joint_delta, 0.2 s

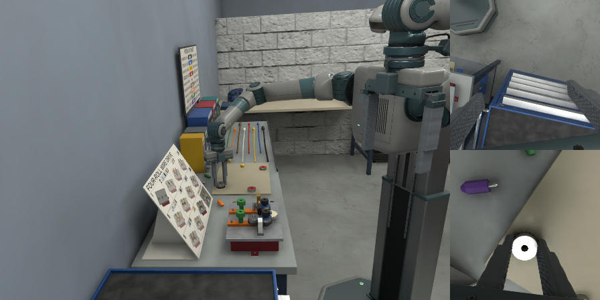R joints 81 55 -101 91 -96 71 124, 616 -402 30, 0 0 -100, -100 -6 0, 36. L joints -16 128 22 96 126 -87 18, 510 491 449, 0 0 -100, 0 100 0, 128. Torso joints 817. Base. Camera 994 969 684, -27 -91 -33, -95 30 -5

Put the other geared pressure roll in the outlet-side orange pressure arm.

R500500500501500501501465 B500500500
